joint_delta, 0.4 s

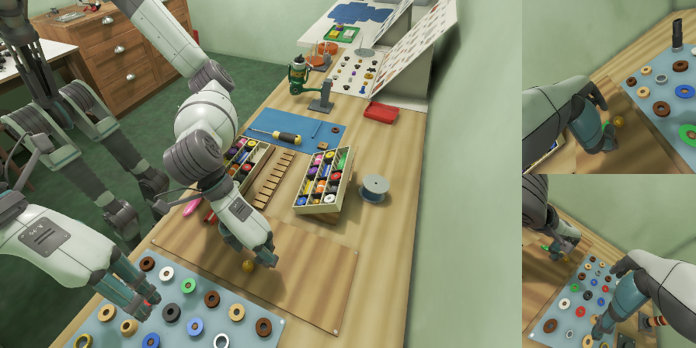R joints 26 34 3 129 30 -93 19, 583 -333 171, 0 0 -100, 100 0 0, 119, tips 21 -14 152, 30 130 154, 6 130 155. L joints 60 9 -59 92 7 -81 54, 718 -146 39, 3 -1 -100, -99 10 -3, 20, tips 24 -30 133, 25 -86 135, 9 -54 92. Torso joints 494. Base. Camera 876 -366 582, -33 60 -73, 89 45 -3

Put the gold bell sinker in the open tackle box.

R500500500500501500500500t500500500i500500500m500500500 L496492496485491513504501t500501499i500500500m500500500 B500500500
